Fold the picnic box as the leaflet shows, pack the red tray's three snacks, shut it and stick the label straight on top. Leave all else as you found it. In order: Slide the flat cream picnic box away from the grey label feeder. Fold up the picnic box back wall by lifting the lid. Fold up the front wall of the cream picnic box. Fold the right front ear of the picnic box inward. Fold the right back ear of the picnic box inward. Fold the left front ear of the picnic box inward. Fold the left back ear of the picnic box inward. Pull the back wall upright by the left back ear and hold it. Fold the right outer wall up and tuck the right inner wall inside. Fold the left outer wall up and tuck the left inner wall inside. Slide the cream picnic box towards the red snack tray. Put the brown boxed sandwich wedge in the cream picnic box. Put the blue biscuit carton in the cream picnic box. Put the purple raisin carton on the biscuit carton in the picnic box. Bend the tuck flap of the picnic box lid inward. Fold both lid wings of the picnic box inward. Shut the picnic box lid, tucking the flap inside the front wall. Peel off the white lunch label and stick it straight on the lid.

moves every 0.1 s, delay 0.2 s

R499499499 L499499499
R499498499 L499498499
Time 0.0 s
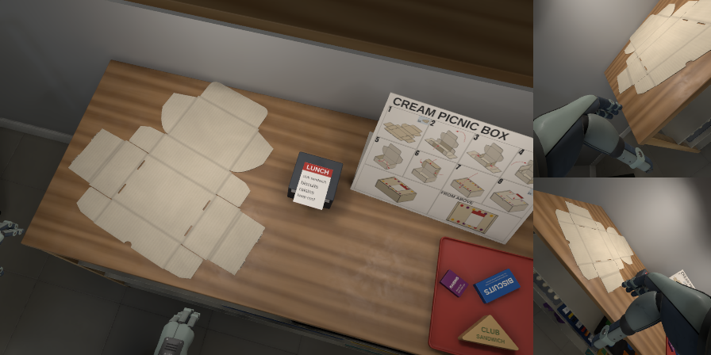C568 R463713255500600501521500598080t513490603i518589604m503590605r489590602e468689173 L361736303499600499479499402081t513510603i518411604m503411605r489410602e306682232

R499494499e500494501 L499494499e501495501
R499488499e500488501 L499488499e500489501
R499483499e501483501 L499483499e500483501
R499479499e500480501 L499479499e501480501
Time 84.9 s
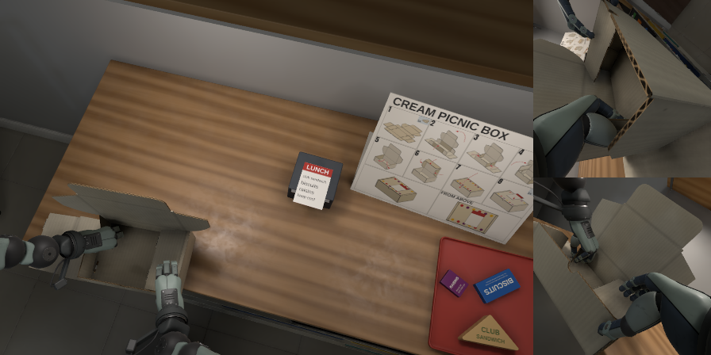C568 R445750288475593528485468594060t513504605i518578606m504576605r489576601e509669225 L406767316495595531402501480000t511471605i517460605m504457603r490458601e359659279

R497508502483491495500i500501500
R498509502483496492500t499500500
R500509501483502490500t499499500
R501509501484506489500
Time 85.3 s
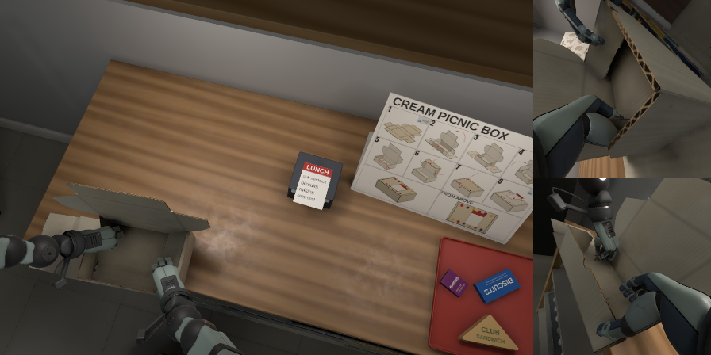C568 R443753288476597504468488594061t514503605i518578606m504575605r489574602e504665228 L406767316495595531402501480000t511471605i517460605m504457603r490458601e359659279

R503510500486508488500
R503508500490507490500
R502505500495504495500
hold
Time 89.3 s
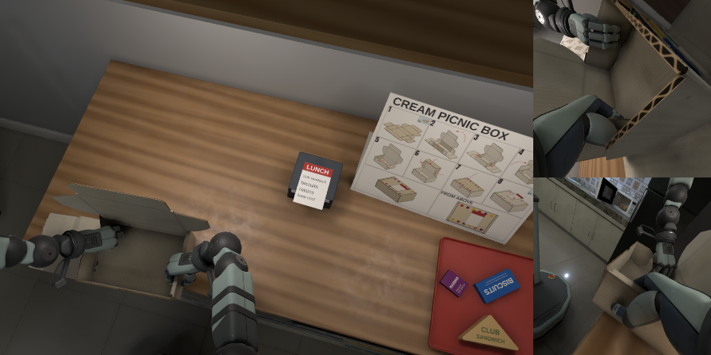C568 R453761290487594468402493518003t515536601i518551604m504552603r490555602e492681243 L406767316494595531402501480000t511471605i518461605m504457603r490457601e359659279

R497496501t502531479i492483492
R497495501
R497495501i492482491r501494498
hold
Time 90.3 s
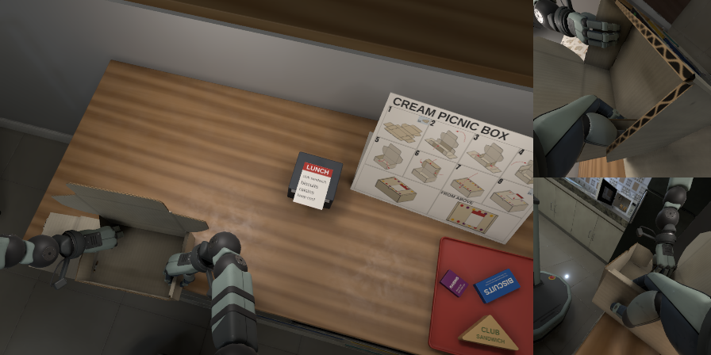C568 R453760289487594467402493518003t515536601i518551604m503551603r489551602e493680243 L406767316494595531402501480000t511471605i518461604m504457603r490457601e359659279

R499514502t499513495i499493498m500499500r501498499
R499519501t499509496i500494498r500498499
R499523500t498506498i501495499m500500501
R500523499t498506498i500497499r499500500
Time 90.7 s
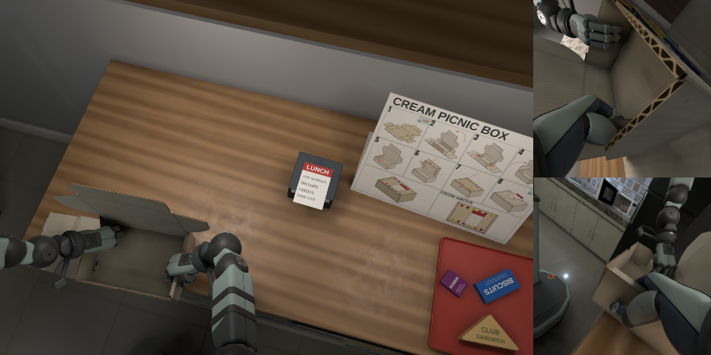C568 R453762290487594469402492517004t516534602i517551604m504552603r490550602e492683243 L406767316495595532402501480000t511470605i518460605m504457603r490457601e359660279

R501524498t497506498i500499499m500502500
R501526497t497506498m500501500
R502526497t497506498m500501500
Rt497505498i500500501
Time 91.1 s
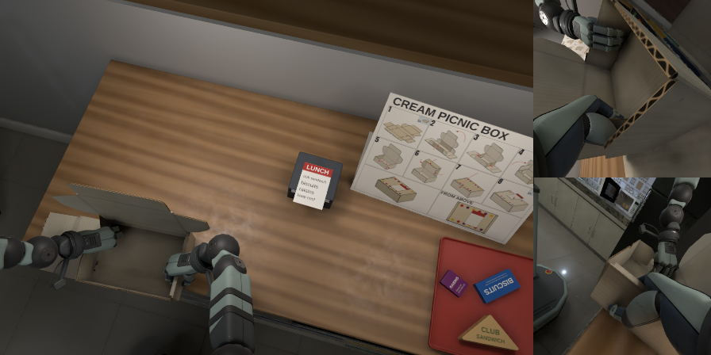C568 R452764291488596474402492516008t516531603i517550603m504553604r489550601e492683244 L406767316495595532402501480000t511470605i518460605m504457603r490457601e359660279

R501502504499500500500 L501503504499500500500
Rm500501500
Rt499506498i500498499m500499500
Ri500497499
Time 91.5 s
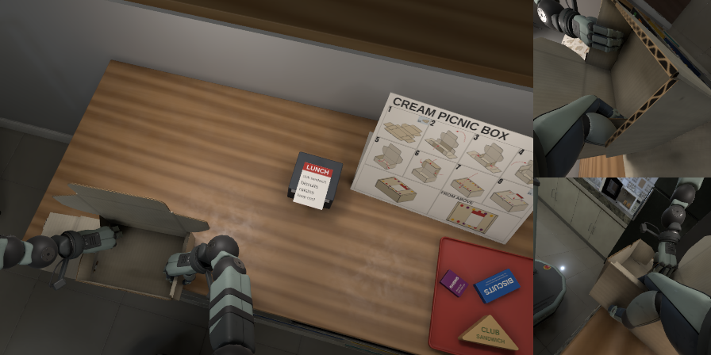C568 R453763292489597478401493515009t515531603i517552605m504553604r489551602e492681243 L406767317495595532402501479000t511470605i518460605m504457603r490457601e359660279

R499503498
Ri500498499
Rt500509498i500497499 Lt503482494m500501500
R499504498t501517494i500493497m500498499r501498500 Lt504474489i498512494m500503499r500501500
R499505497t502523490i500489496m500496499 Lt505469485i498516492m500504498r500502499
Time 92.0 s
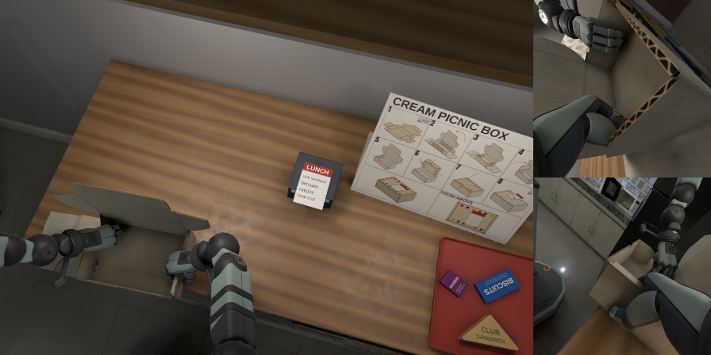C568 R452763293488596475402492516009t515530603i517551604m504552604r489551602e492681243 L406767317495595532402501479000t511470605i518460605m504457603r490457601e359659278

Rt502524489r501497499 Lm500504498
Ri499489496m500496499 Lt504469485i497518491m500505498
Rr500498499 L500503500
Rt503524488 L500502500t503475489i499515493m501504498
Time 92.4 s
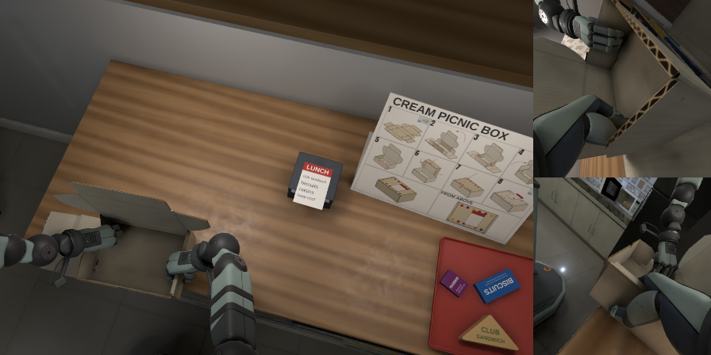C568 R453763292489596476402492516004t515532603i518549604m504549603r490549601e492681243 L406767317495595532402501480000t511468605i517459605m503457603r490457601e359659278

R499505498r500499500 L500502499t501490497i499506498m501501499r500501500
L500502498t500499500i500501500
L496500498t501500500i501500500m499500500r500500499
L492498499499501500500t501498500i500501500m500501500r500501500
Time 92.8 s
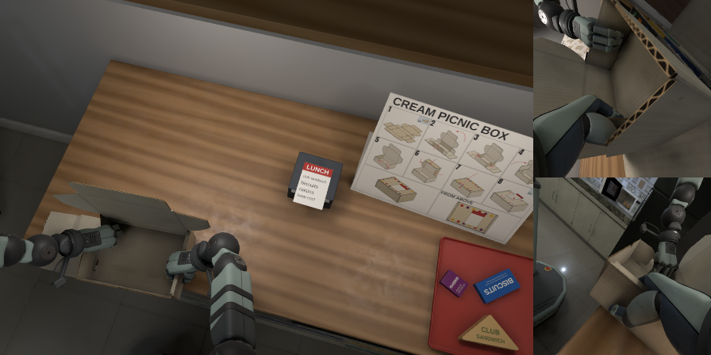C568 R453763292489596475401493515004t515532603i517549604m504549603r490548601e492681243 L406767317495595532402501480000t511469605i517458605m504457604r489457601e358659278

Rr500498500 L490494498495507500500t501498499i499500500m499500500r500500499
L490490496491513500500i500499500
Rr500498499 L489488495488516500500t502501498i500495500m500496499r500498499
Rr500497499 L490488493487516500500t502504499i500491501m500491500r501494499
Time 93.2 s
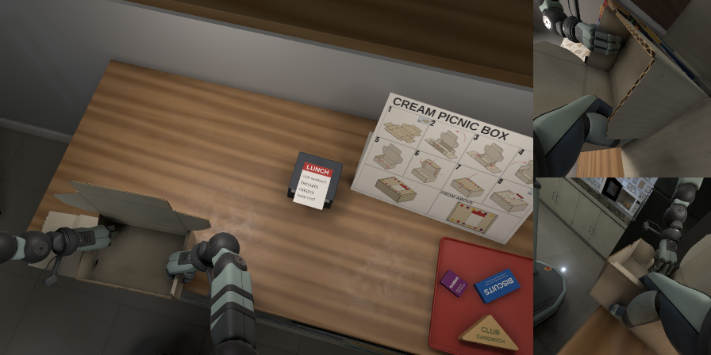C568 R453763292489596475401493515004t515532603i517549604m504549603r490548602e492681243 L402765316496596527401500487001t510472606i517459605m503457604r489455602e356658278

L490489489488515500500t503507498i500484500m501486500r501491500
L491491484489513501500t502500500i500491500m500497502r501497501
L492493481490511501500t501500500i501492499m500498501r500498501
L493495481491509501500t500501500m500498501r500497501
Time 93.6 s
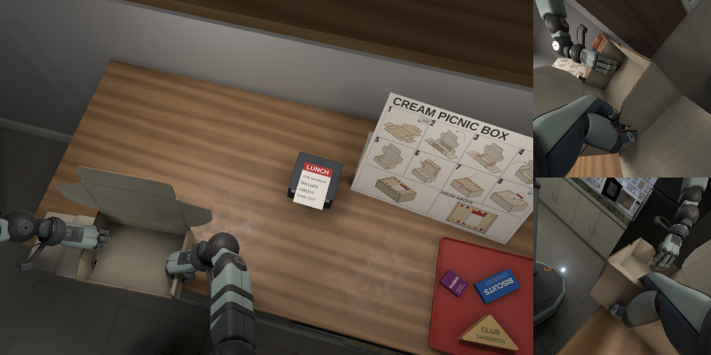C568 R452763293489596475401492515004t515532603i517549604m504549603r490548602e492681243 L398760312501600510401500510014t512476604i517451607m503447604r490448601e350657277

L495497484t500504500i500495500m500494500r500494500
L497499487t500498500i500503499m500501500r500502500
L499500492499500500500t500496500i500506499m500505500r500505500
L500500497i500506500m500505500r500505500
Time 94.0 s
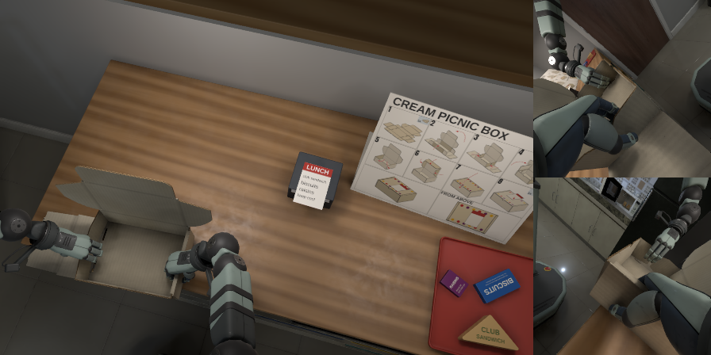C568 R452763293489596475401492515004t515532603i517549604m504549603r490548602e492681243 L395758304500600500402500521020t513477604i518445606m503444605r490445602e349655276

Lt500496500i500504500m500505500r500505500
Rt504523488 Lt500497500i500504500m500505500r500505500
Lt500497500i500505500m500505500r500505500
Lt499497500i500505500m500505500r500505500
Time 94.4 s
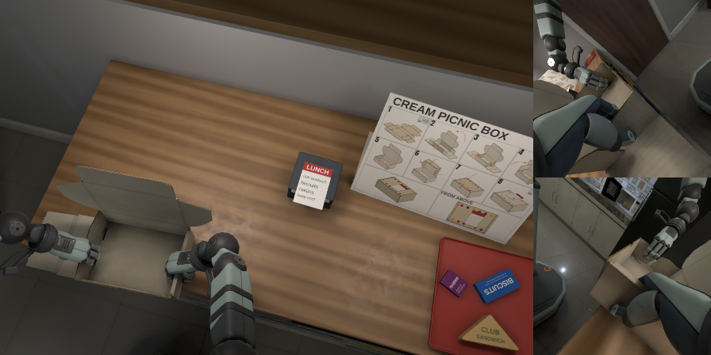C568 R452763293489596475401492515004t515532603i517549604m504549603r490548602e492681243 L395758302500600499402500521009t513472604i518451605m503450605r490451602e349655276

Lt499496500i500505500m500505500r500504500
Lm500505500
Lt500496499i500503499m500501500r500504500
Lt502486494i499509496m501502498
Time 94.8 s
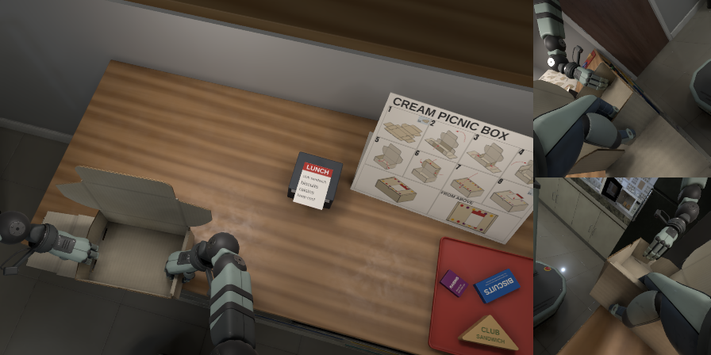C568 R452763293489596476401492515004t515533603i517549604m504549603r490548602e492681243 L395758302500600499402500521001t513469605i518455606m503457605r490457602e349655276

Lt503476488i498514493m501504496
Lt503475487i498515492m501506496r501505498
L501502500t503475488i497517492m500507497
L501504500r501505497
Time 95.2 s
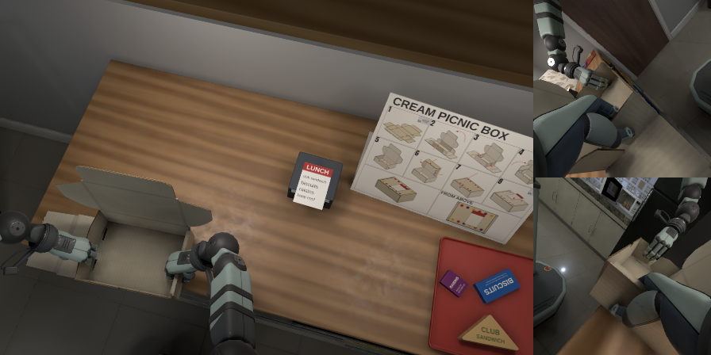C568 R452763293489596475401492515004t515533603i517549604m504549603r490548602e492681243 L395758303500600499402500520000t514467604i521456605m504457604r489459603e349655276

L502505502m500506497
L502506502t503475487i498516492m501505497
L502506501
L501507500
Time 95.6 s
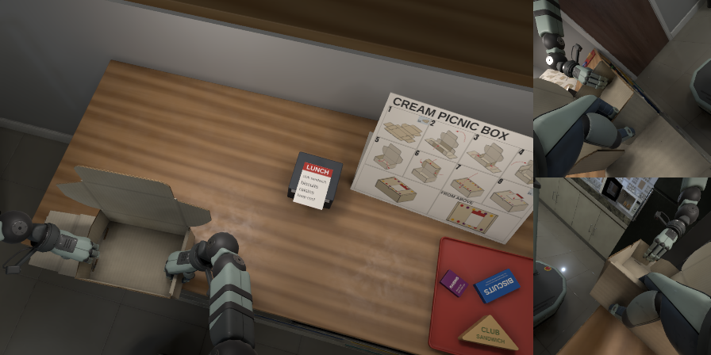C568 R452763293489596475401493515004t515532603i517549604m504549603r490548602e492681243 L395760303500600499402500521000t513468604i517458605m503458604r490460602e349656277

hold
hold
hold
R501508497t504521490i500492497r500497499
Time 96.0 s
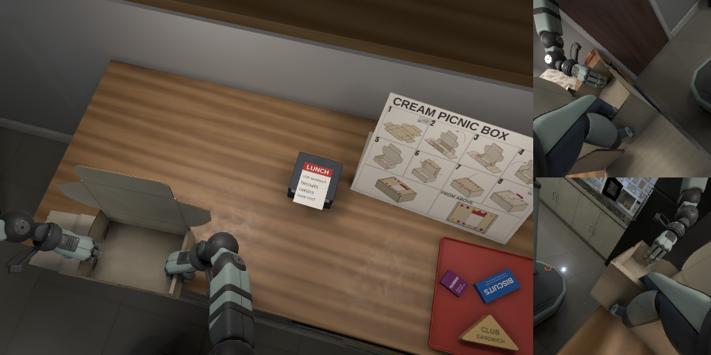C568 R452763293489596475401493515004t515533603i517549604m504549603r490548602e492681243 L396761304500600499402500521000t513468604i518458605m504458604r489459602e349657278

R500510497t504518492i501493498m500498499
R501512497t499516494i501494498m500499500r500498499
R501515497t499514494i500495498m499500500r500499500 L500504499500500501500
R501517496t499513495
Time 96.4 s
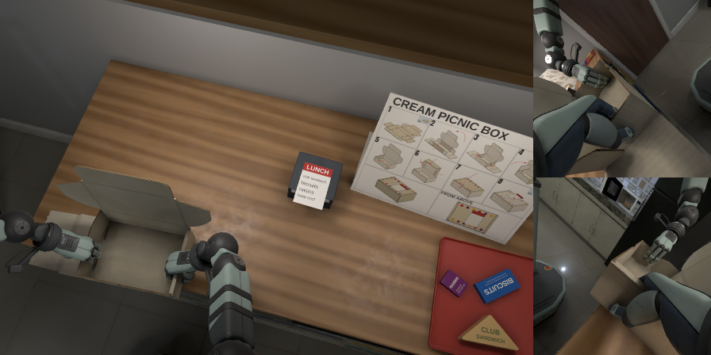C568 R452764293489597476401493515004t516532603i517549604m504549603r489548602e492681244 L396761304500600499402500521000t513468604i518458605m504458604r489459602e349657278

R501519496t499512495i499496498 Li499514493m500504498
Rt498512496i500496499
Rt498512496m501501500
Ri500497499
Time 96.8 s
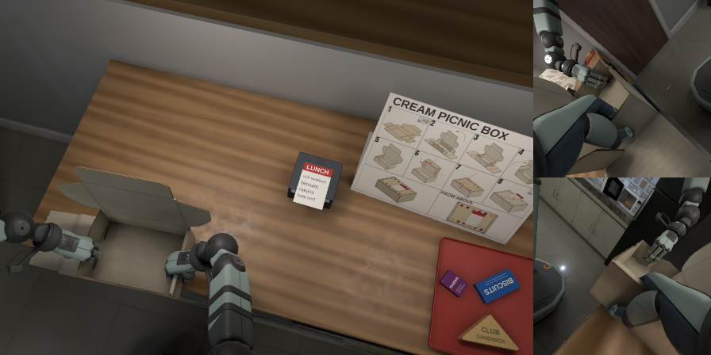C568 R452764293489597478401493514005t516531603i517549604m503549603r489548602e491682244 L396761304500600500402500521000t513468604i517458605m504458604r489459602e350658278

Rt498512496
hold
Rt498511496
Rr501500500
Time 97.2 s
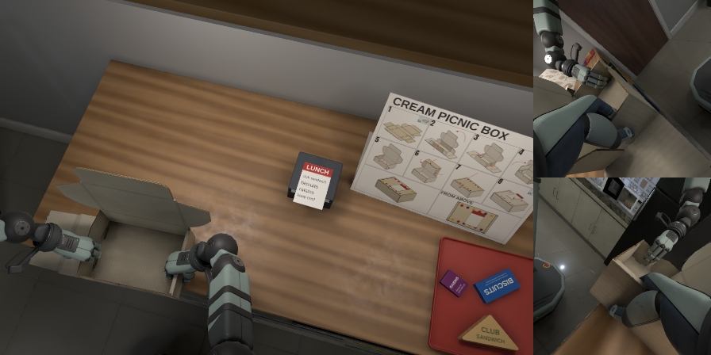C568 R452765293490597478401493514006t516531603i517549604m504550604r489547602e491682244 L396761304500600499402500521000t512467604i515458605m504458604r489459602e350658278

hold
hold
hold
Rr499499500
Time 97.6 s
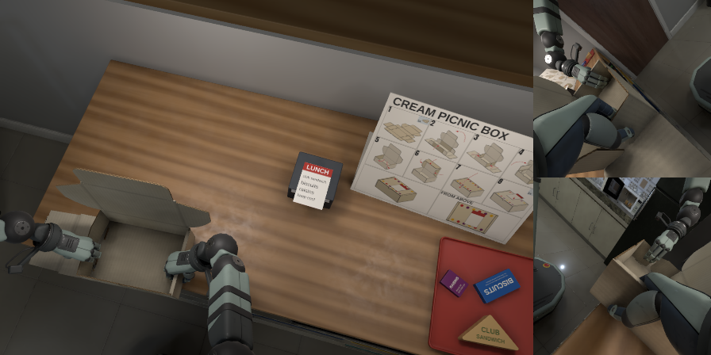C568 R452765293490597478401493514006t516531603i517549604m504550604r490548602e491682244 L395761304500600499402500521000t512467604i515458605m504458604r489459602e350658278

hold
R501510496
R500503498t498510497r500501500
R499501498t500504499i500499500r501500500
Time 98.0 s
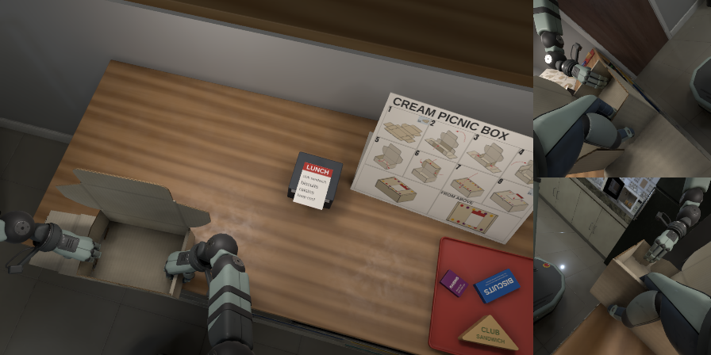C568 R452765293490597478401493514006t516531603i517549604m504550604r489547602e491682244 L395761304500600499402500521000t512467604i515458605m504458604r489459602e350658278

R499500499t501500500i500499500 Li501515493m500504499r501506497
R500499499t501500500i500501500m500501500r500501500 L500502498
Rt501500500m500502500
R500499498t501500499i500502500r500502500
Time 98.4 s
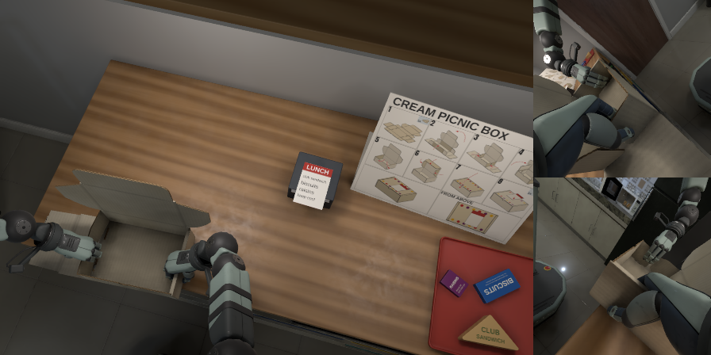C568 R452764293489596475401493515008t516529604i517549604m504550604r490548602e491681244 L396761304499600499402500521000t512467604i516458605m504457605r489459603e350658278

R500498498t501499499i500503500m500503500r500503500
R500490499t500493500i500507501m500507501r500507500
R500480499t498486500i500511501m500511501r500509500
R501468498t497488500i500511501r500513500 L499501498
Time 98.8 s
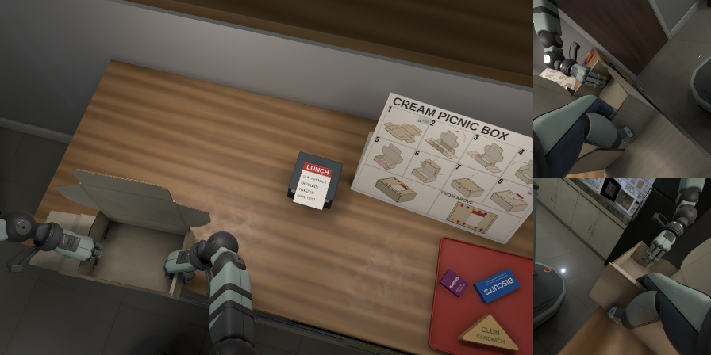C568 R452762293488596474402492516014t516527604i517553604m504554604r490552602e492680243 L396761304499600499402500521000t512467604i516458605m504458605r489459603e350657278

R502459498t497498501i500501501m500500501r500504500 Lt504478490i500513494m500503498
R499457501501502499500t498499500i500501500m500500501r500504500 L499500498t501490497i500506498m500501499r501503499
R493461503503505498500t499499500i500501500m500501500r500502500 L499499499t500501500i499500500m500499500r500499500
R485475507505509497500r500503500 L498498499i499500500
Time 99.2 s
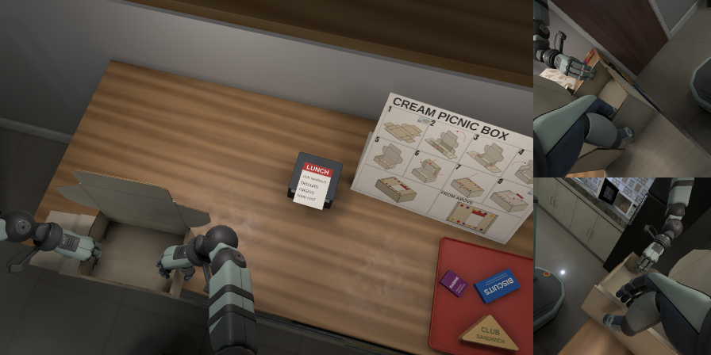C568 R452748293488596474402492517031t513517604i517561605m504561605r490561602e493673240 L396761304499600499402500521000t513468604i517457605m503458605r489459602e350657278

R479491510506512495500t500499500i500501500m500501500r500501500 L499495499t500499499m500501500
R475499512507514494500t500499500i500501500m500501500r500501500 L499480499t500499499i500501499m500501500
R475502512508515494500t500500501r500499500 L499463499t500500499i500500499m500499500r500499500
R475506511508515495500e490496504 L495459499499494495500t500503500i499496499m500495500r500495500
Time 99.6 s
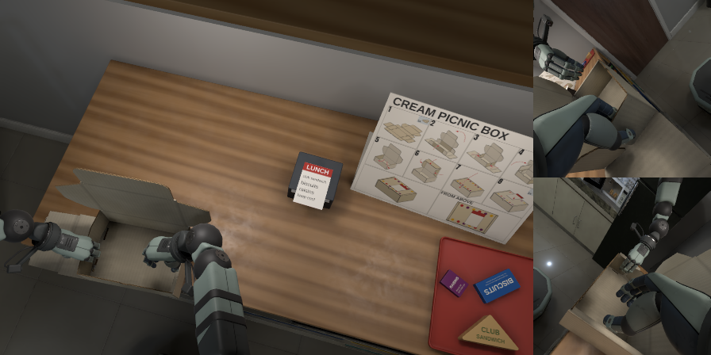C568 R445740297491598483405497531034t513516604i517562605m504562605r490563602e492663237 L395759304499600499402500521001t512470604i517456606m503457605r489458603e349656277

R476512511508514495500 L491466500498487489500t500501500i500495499r500496500
R481527509506510496500 L488478502498483486500t500504500i500492499m500493500r500493500
R488541505504506497500i500499500r500501500 L487488503497481484500t500502500i501496500m500496500r500494500
R495549502 L487493502497480483500t500506501i501494501m500494500r500491500
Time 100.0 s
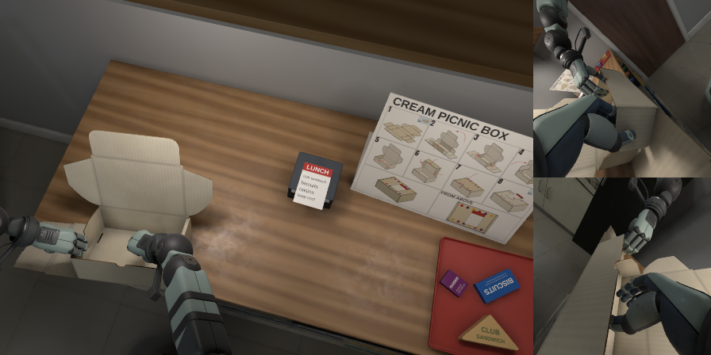C568 R435744303497600496413499550034t513516605i517563605m504563605r490562602e486660238 L393743304510599498401510508007t512472604i516452604m503453605r489455602e341648270

R499549500 L488495501497480484500t500504501i501496501r500494500
R501538498t500500499 L489496500497481484500t500507501i501494501m500494500r501493500
R501526498 L489496500497480484500t500502500i501499500m500498500r501498500
R502515497 L489497500497481484500t500504500i500497500m500496500r500496500
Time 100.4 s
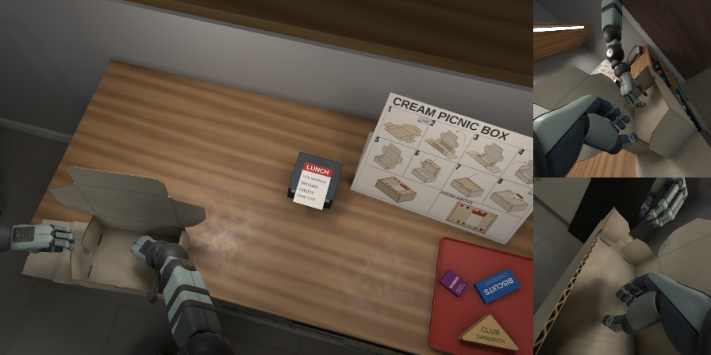C568 R432765304498600498415500553034t513516605i517562605m504563605r490563602e483671245 L388740306535594500409534477018t512477604i517445605m503447605r489446602e323652267

R502515496t499501500 L489499502497481485500t501506500i500495500m500494500r500494500
Rt499506500i500497500m500499500 L494500503498487490500t500510500i500491500m500490500r500491500
Rt500512499i500494499m500498500 L499500502499495496500t500509500i500491500m500491500r500491500
Rt500516498i500493499m500497500 L501501501500499499500t500505500
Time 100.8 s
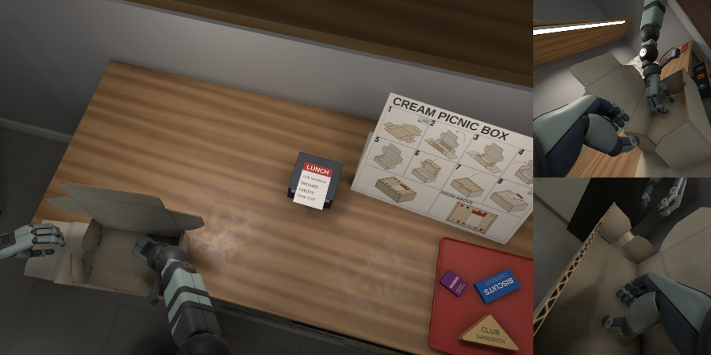C568 R432766305499600499415499553036t513513604i517561605m504562605r490563602e482674247 L384738307555583509430552451032t513484605i518439605m503439605r490439602e307662262

L501500500
hold
Rt500512499i501500500
Rt499509499i500503500m500498500
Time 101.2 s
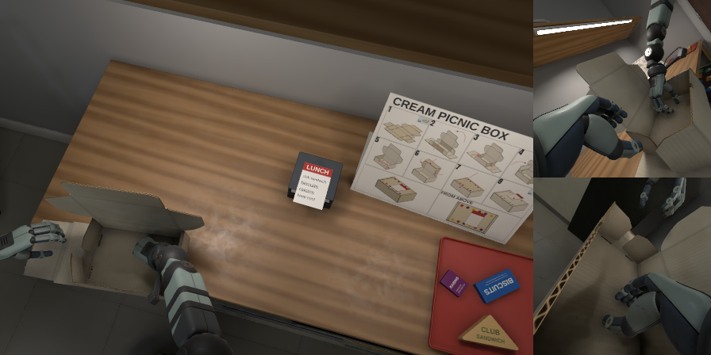C568 R433766305499600499415500553030t514515604i517555604m504562604r490563602e482674247 L384739307556582510431553450042t512489605i518433605m503434605r489433602e307663262

Rt499507500i500504501m500499501
Rt499506500i500504501 L501500501
Rt499505500i500503501m500500501
Rt499504500 L501501501
Ri500503500
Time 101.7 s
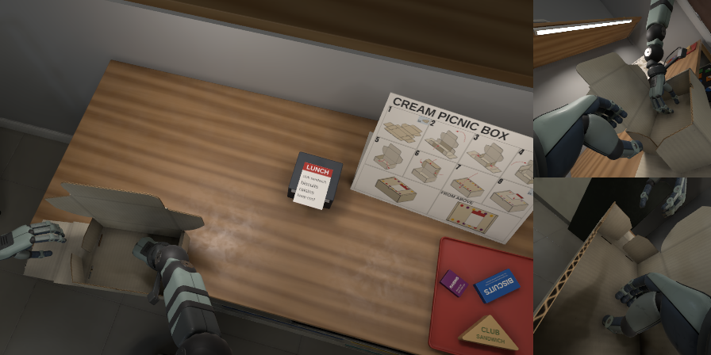C568 R432766305499600499415500553032t514514604i517557605m504561604r490563602e482674247 L384739307556582510431553451043t512489605i518433605m503433605r489433602e307662262

Rt499503500
Ri500504501m500501501
Rt499506500i500501501 L501500499501503499500
Rt499510499i500499500m500500501 L501500496504511497500
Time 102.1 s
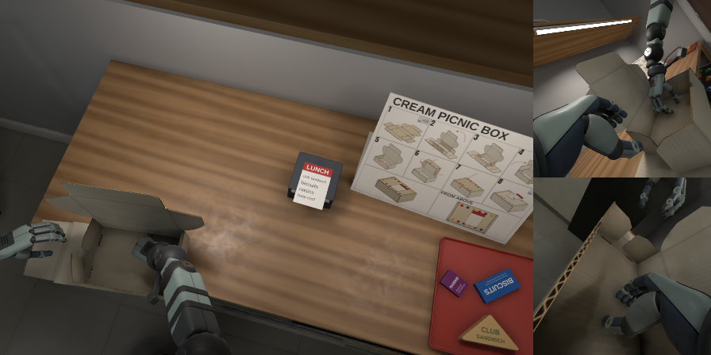C568 R432766305499600499415500553033t514514604i517559604m504560604r490563602e482674247 L384739307556582510431553451043t512489605i518433605m503433605r489433602e307663262

Rt499511499i500498500 L502500494507518495500
Rt499510499i500499500 L502501493508521495500
Rt499509499 L502502492508521495500
Rt499508500 L503503492508522495500
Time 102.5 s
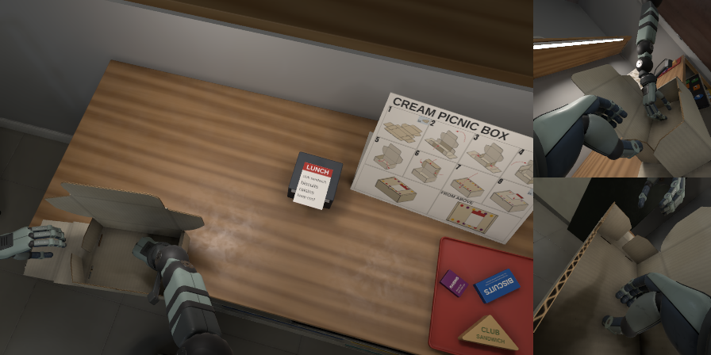C568 R432766305499600499415499553033t514514604i517559605m504560605r490563602e482674247 L384739304561579505426559468043t512489605i518433605m503433605r489433602e306666264

Rt499507500i500501500m500501500 L504507493508521495500
L506513494507520495500
Rt499506500 L507520496506516495500
Rt499507500 L507527499503508497500
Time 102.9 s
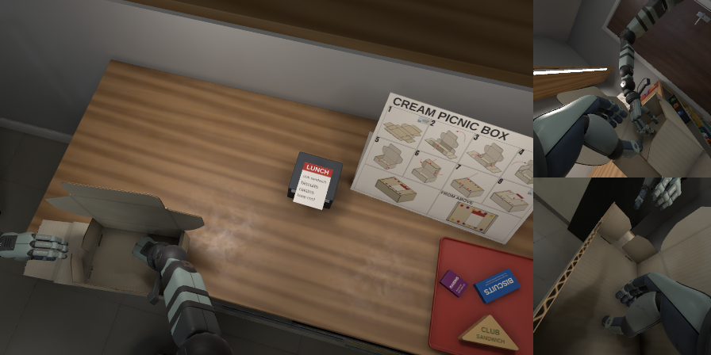C568 R432766305499600499415500553033t514514604i517559605m504560605r490563602e482674247 L386741301567574493426567501043t512489605i518433605m503433605r489433602e308674269

Rt499508499i500499500 L507528501
Rt499509499 L507521502
L509512502
Rt499510499m500500501 L516505504
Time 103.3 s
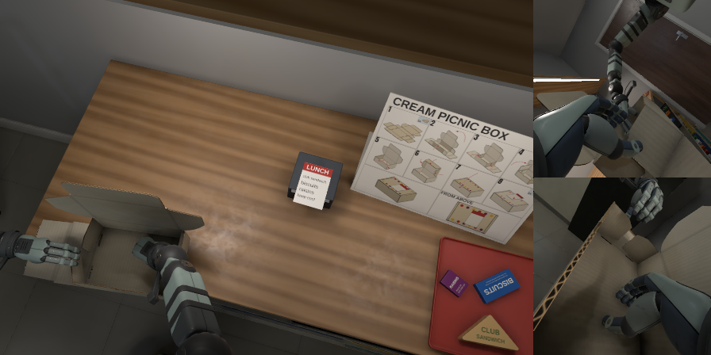C568 R432766305499600499415500553033t514514604i517559605m504561604r490563602e482674247 L389753300569572488429570511043t512489605i518433605m503433605r489433602e314688276

L522501505
L527500502
L521500500
L501500501
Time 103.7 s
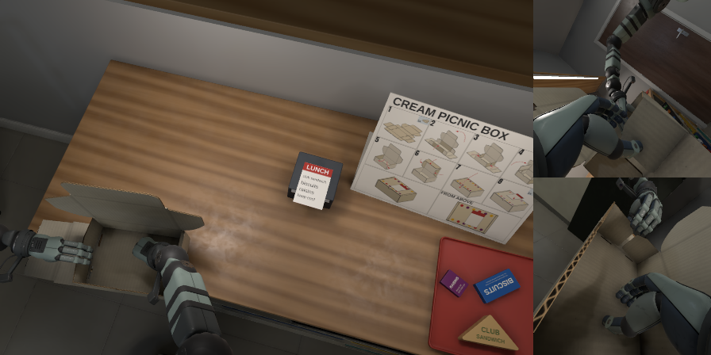C568 R432766305499600499415500553033t514514604i517559605m504561604r490563602e482674247 L396754301569572488429570511043t513489605i518433605m503433605r489433602e318689279

Rt499508499 L484495503
Rt499508500 L481484502
L483476500499498501500m500499500
L482475500496490502500e475474480
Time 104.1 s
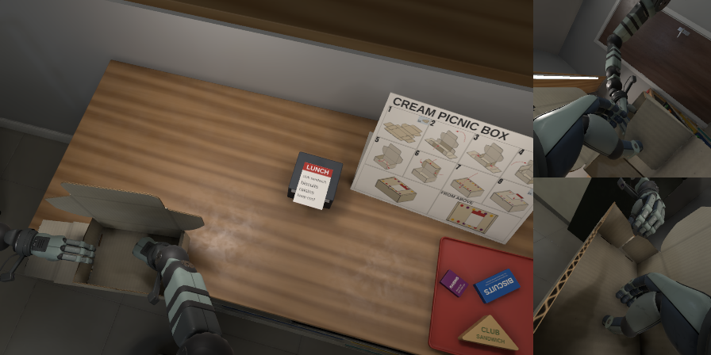C568 R432766305499600499415499553033t514514604i517559605m504560604r490563602e482674247 L395752302569572489429570511043t513489605i518433605m503433605r489433602e319689279

L481479499494483502500r500499500
L482487498493479502500
Rt499507499i500501500 L484494499491477502500t500501500i500499500m500499500
Rt499506499m500501500 L486497499491476503500
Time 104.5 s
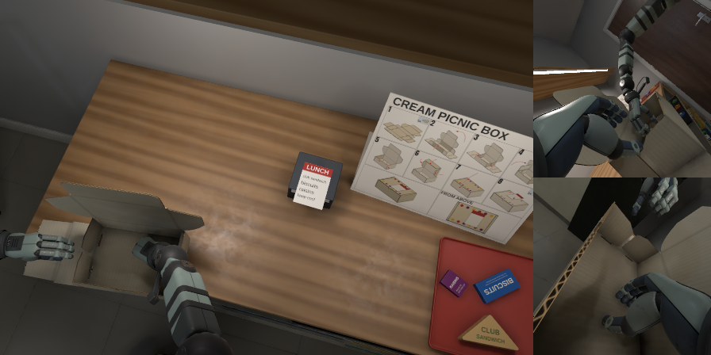C568 R432766305499600499415500553032t514514604i517559605m504560605r490563602e482674247 L386742301568573499427568489043t513489605i518433605m503433605r489432602e306676268

Rt499505500 L487498499491477503500r500499500
Rt499507500 L487498499492478503500i500499500
Rt500510499i500499500m500499500 L489498500493481502500
Rt500512499i500497500 L494498500496489501500
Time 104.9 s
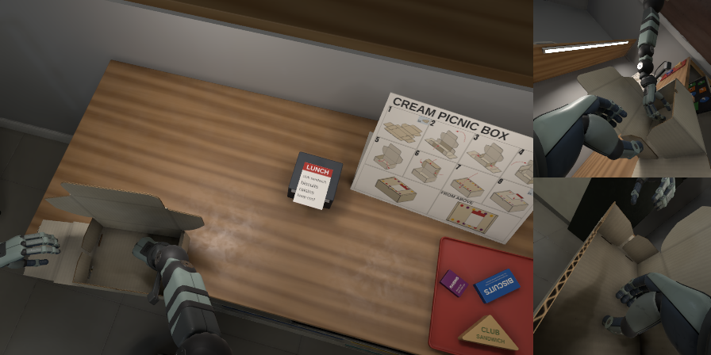C568 R432766305499600499415500553033t514514604i517559604m504561604r490563602e482674247 L380741301564576510433562459045t512489605i518432605m503432605r489432602e300671260

L499500500499496501500
hold
Rt500510499i500498500
Rt499508499i500499500
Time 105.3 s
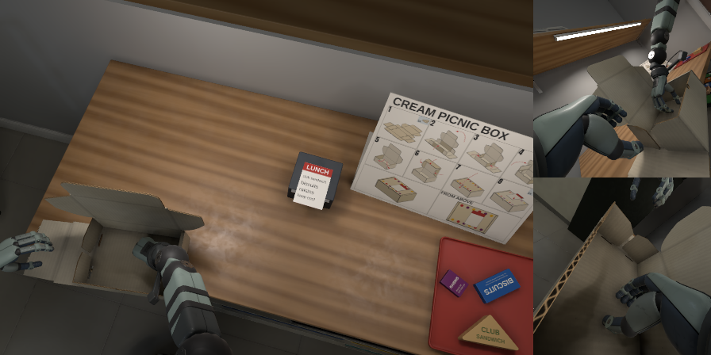C568 R432766305499600499415500553032t514515604i517559605m504560604r490563602e482674247 L377740301561578516439559447045t513489605i518432605m503432605r489431602e298668256

Rt499507500m500501501
Rt499506500i500501500 L504497507503497500500
R503513496 L513488521510490499500
R503512495t499505500 L519483533515485499500i500501500r500501500
R503512496m500501501 L518486539513487500500
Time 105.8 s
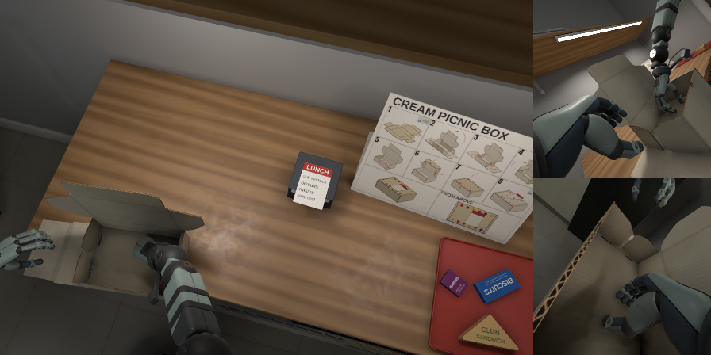C568 R432766305499600499415500553032t514515604i517559605m504560604r490563602e482674247 L379739304560577522441561447045t513489605i518432605m503432605r489431602e298668256

L514491541509491500500
L510496539
L503500524500500498500i500499500r500499500
L491502492497503494500
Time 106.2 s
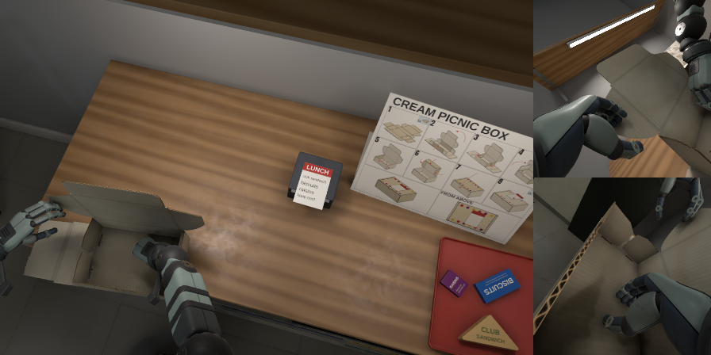C568 R433766305499600499415500553032t514515604i517560605m504560605r490563602e482674247 L385734321555571544450570449045t513489605i518432605m503432605r489433602e302673263

L481504465495505491500t500501500m500499500r500497500
L479504454495505489500
L481506455494504487500i500499500
L482510457491502484500t500501500
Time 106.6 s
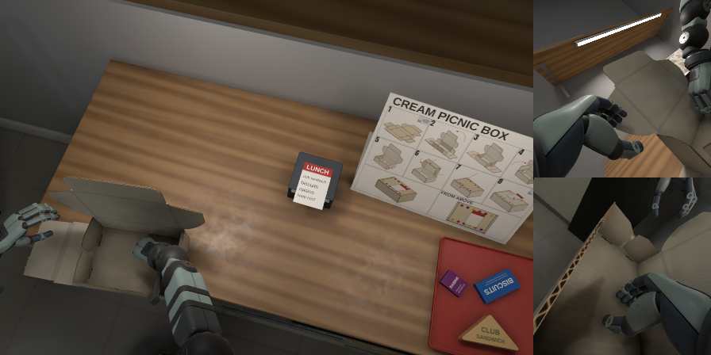C568 R433766305499600499415500553032t514515604i517560605m504560605r490563602e482673246 L379735313566566536456573447046t512490605i518432605m503431605r490431602e296677257

L484516460488499482500t500501500i500499500m500499500r500499500
L487521466487496481500i500499500
L489525472485493480500t500501500i500499500m500499500
L491526477485491480500
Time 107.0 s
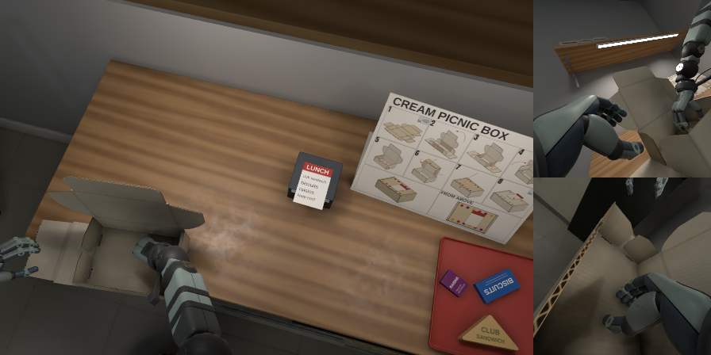C568 R433766305499600499415499553032t514516604i517560605m504561605r490563602e482674246 L373739297580554528473573437047t512491605i518431605m503431605r490430602e289685250

L492526480485490480500t500501500i500499500m500499500r500499500
L493526481485489481500e498547454
L495527481485489481500t500501500i500499500m500499500e504541460
L496528482484490481500e509538461
